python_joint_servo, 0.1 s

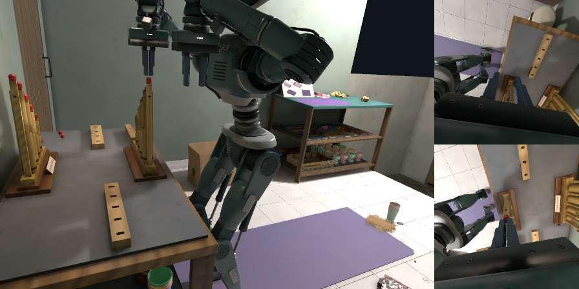R joints 118 -8 -92 70 -62 94 -12, 396 122 367, 0 -1 -100, 100 0 0, 5. L joints 111 75 -77 123 -66 114 -35, 316 315 365, 0 0 -100, 100 2 0, 31. Torso joints 429. Base. Camera 563 1011 456, -40 -85 -33, -91 40 8
right.servo_j([2.053, -0.140, -1.605, 1.221, -1.086, 1.646, -0.204])
right.gripper.move(0.005)
left.servo_j([1.931, 1.308, -1.344, 2.144, -1.147, 1.989, -0.608])
left.gripper.move(0.031)
torso.move(0.429)
base.move(0.000, 0.000, 0.000)

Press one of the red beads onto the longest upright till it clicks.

right.gripper.move(0.000)
